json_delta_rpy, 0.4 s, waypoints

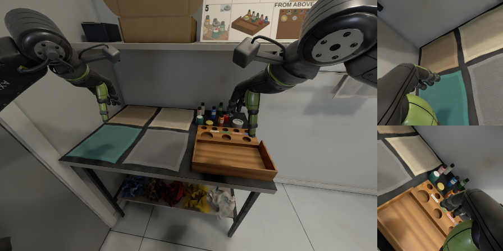R 415 -87 258, 0 1 -100, 95 32 0, 96, tips 15 -9 124, 21 104 125, 4 105 125, -12 104 122, -28 102 103. L 441 319 245, 0 0 -100, -96 -30 0, 96, tips 15 9 124, 21 -104 125, 4 -105 125, -12 -104 122, -28 -102 103. Base. Head 8 35. Camera 108 12 445, 81 11 -58, 14 -99 0

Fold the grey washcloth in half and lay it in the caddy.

{"right": {"position": {"x": 33.3, "y": 62.9, "z": -24.5}, "rotation": {"roll": 0.8, "pitch": -0.1, "yaw": -3.1}, "grip": 0.79, "thumb": {"thumb_x": 0.0, "thumb_y": 12.9, "thumb_z": 0.9}, "index": {"index_x": -0.1, "index_y": -12.1, "index_z": 0.5}, "middle": {"middle_x": 0.0, "middle_y": -15.6, "middle_z": 0.0}, "ring": {"ring_x": 0.0, "ring_y": -13.6, "ring_z": 0.0}, "little": {"little_x": 0.9, "little_y": -8.9, "little_z": 4.2}}, "left": {"position": {"x": 19.3, "y": -0.6, "z": -18.7}, "rotation": {"roll": -0.8, "pitch": -0.4, "yaw": -10.5}, "grip": 0.79, "thumb": {"thumb_x": 0.0, "thumb_y": -12.3, "thumb_z": 0.7}, "index": {"index_x": -0.1, "index_y": 12.1, "index_z": 0.5}, "middle": {"middle_x": 0.0, "middle_y": 15.6, "middle_z": 0.1}, "ring": {"ring_x": 0.0, "ring_y": 13.8, "ring_z": 0.0}, "little": {"little_x": 0.9, "little_y": 8.9, "little_z": 4.2}}, "base": {"forward": 0.1, "left": 0.2, "turn_left": 0.0}, "head": {"pan": 0.0, "tilt": 0.1}}
